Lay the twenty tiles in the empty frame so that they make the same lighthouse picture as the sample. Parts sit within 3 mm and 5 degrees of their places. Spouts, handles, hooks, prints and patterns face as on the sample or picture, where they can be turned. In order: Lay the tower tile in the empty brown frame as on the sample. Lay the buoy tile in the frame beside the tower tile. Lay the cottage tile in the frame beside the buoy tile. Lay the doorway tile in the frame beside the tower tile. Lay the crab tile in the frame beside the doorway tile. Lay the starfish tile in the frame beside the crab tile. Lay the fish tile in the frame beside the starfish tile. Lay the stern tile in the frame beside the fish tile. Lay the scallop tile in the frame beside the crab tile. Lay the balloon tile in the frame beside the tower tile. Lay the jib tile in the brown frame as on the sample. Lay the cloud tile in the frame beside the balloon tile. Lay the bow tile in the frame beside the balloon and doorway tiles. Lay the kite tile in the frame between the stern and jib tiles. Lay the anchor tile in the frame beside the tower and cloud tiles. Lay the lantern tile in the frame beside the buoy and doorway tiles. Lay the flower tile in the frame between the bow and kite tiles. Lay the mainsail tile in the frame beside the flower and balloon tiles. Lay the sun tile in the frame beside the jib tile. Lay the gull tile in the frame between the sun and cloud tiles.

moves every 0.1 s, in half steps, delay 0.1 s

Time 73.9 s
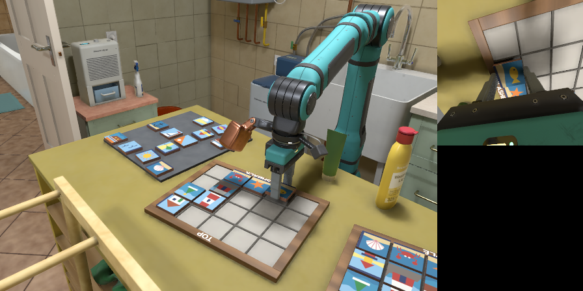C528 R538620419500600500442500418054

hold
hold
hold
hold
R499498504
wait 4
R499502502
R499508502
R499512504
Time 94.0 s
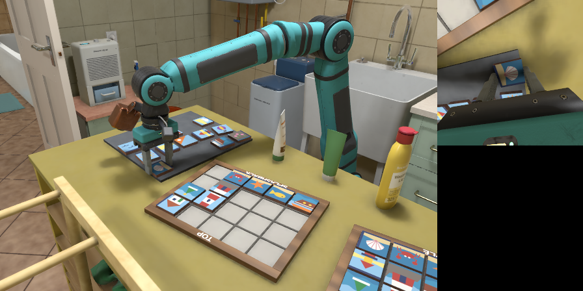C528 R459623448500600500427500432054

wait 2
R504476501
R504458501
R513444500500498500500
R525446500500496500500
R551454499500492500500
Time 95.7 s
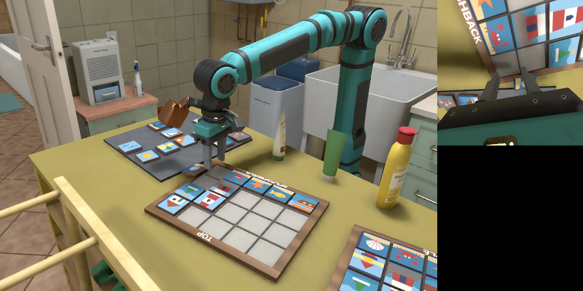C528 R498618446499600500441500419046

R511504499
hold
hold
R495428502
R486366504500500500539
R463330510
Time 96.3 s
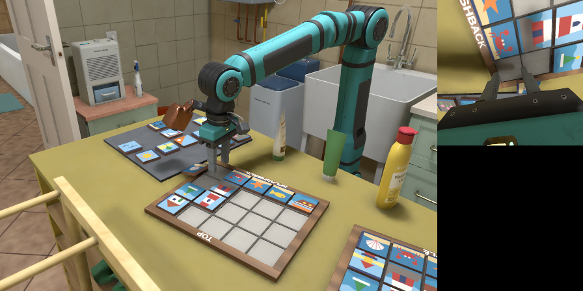C528 R500616445500600500442500419047

R438344519
R407392525
R383436532
R380468530
R390486530
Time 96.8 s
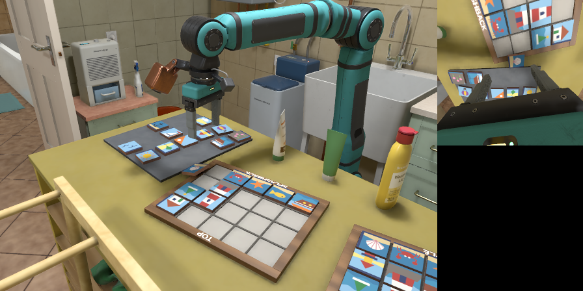C528 R488593448500600500442500419085

R418494523
R448498516
R474498508
hold
hold
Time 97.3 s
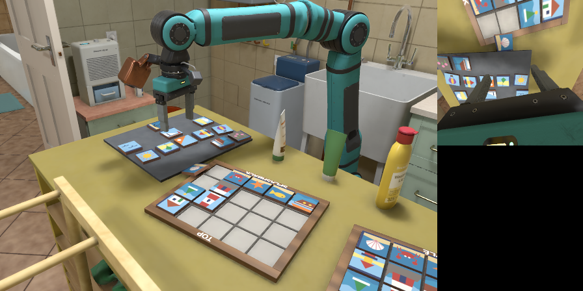C528 R472592452500600500442500419085

hold
hold
R504496501498496499500
R504496501498490499480
R504494499497474497500
R507494498497456497500
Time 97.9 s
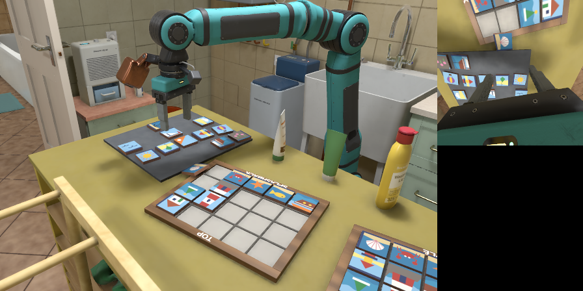C528 R472592452500600500444500417067

R510494497496434494500
R511494498493414496500
R514496496489400494500
R514496496487392494500
R514496496485390495500
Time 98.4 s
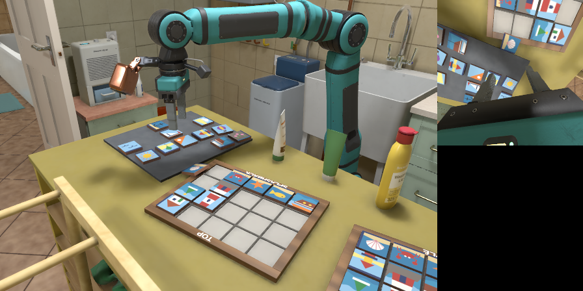C528 R473591452504600497488497401065

R514496496485390495500
R514496496482390496500
R515496494482390498500
R515498494479388499500
R515498494479388499500
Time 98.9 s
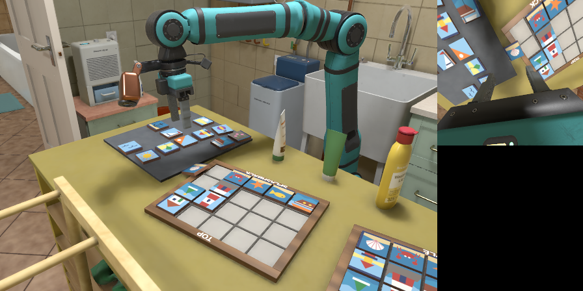C528 R476591451511599492556487418065

R515498494477388500500
R514498496474390502500
R514506496474390502500
R514516496472392503500
R515538494471392505500
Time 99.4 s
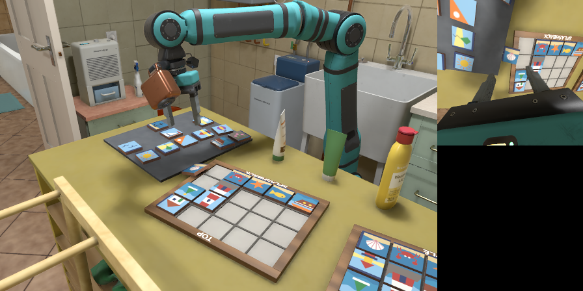C528 R478592450518597487597480485065

R515556494469392504500
R514572496468394506500
R512580496468398506500
R512584496470410507500
R511580498475424506500
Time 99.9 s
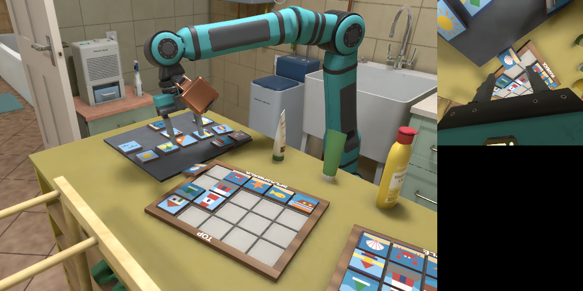C528 R480603449525595483587486548065

R509566499481446506500
R507548498488466504500
R504528499
hold
hold
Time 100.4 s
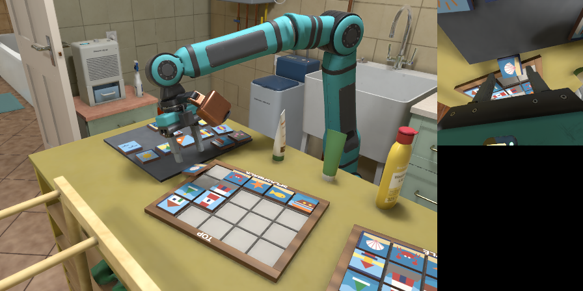C528 R481614449527594481569495573065

hold
hold
hold
R503498499502502501500
hold
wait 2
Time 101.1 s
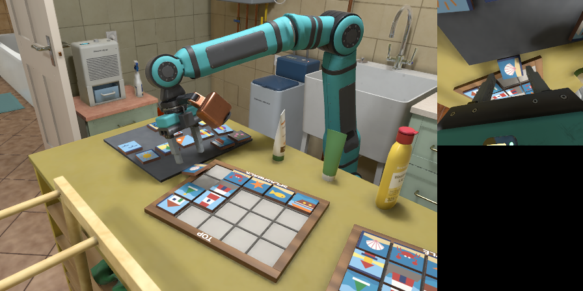C528 R481614449527594481569494572065

hold
R502494501
R504494499500502500500
R507492498
R510496497
R510504495
R510514495
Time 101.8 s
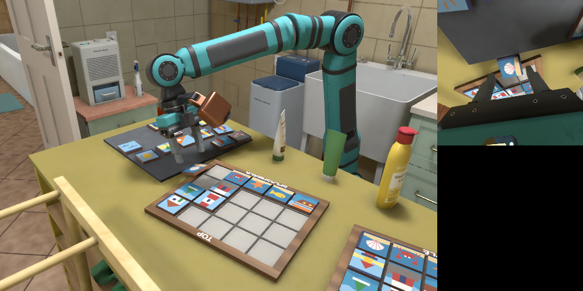C528 R482614448527594481570494572065

R510522495
R508524496499500502500
hold
hold
R502502501
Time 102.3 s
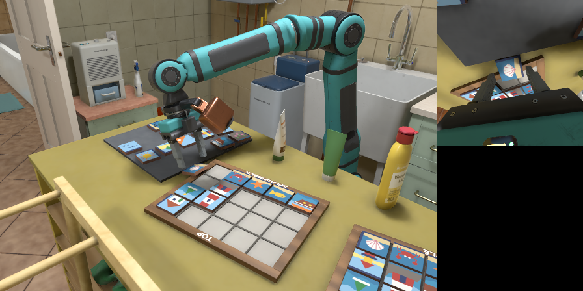C528 R483618447527595481570495572065

hold
hold
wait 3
R510508497499500497500
R513516494497500497500
R513524492
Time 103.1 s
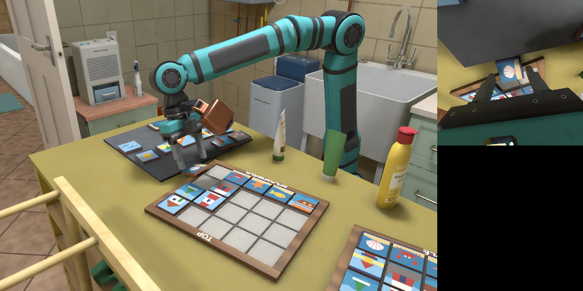C528 R483619447527594481570495571065

R510522495
R507516498
R504510499
hold
R502502501
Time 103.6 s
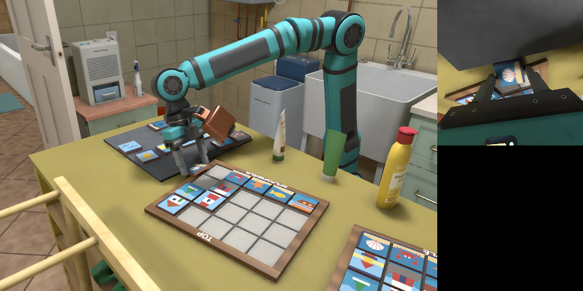C528 R484623446528594480570495572065

hold
R502498501500500500481
hold
hold
hold
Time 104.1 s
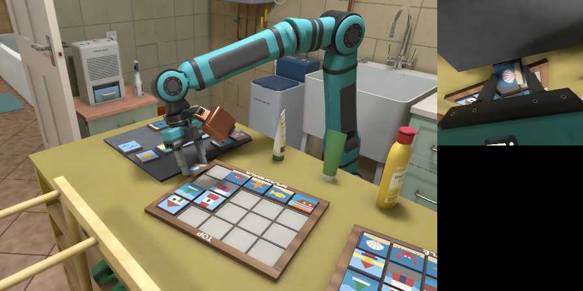C528 R484623446528594480570495572054

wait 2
R502480501500502500500
R504464499
R511454499502500505500
R523458500506496513500
R545472499513488524500
R565486497520482534500
